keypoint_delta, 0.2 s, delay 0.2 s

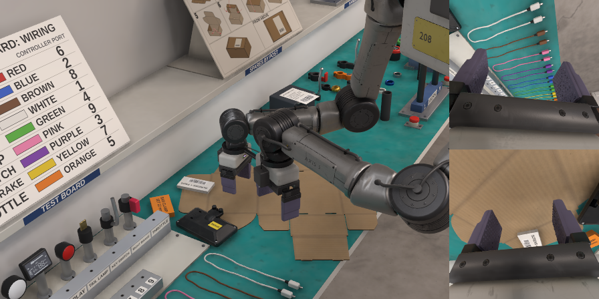R -15 952 1447, 0 100 0, -49 0 -87, 74. L 74 778 1099, 0 100 0, 44 0 -90, 94. Base. Camera 1816, -3 51 86, 100 5 0

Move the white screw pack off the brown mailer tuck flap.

R422505550500500501500500501 L499500500 B500500500
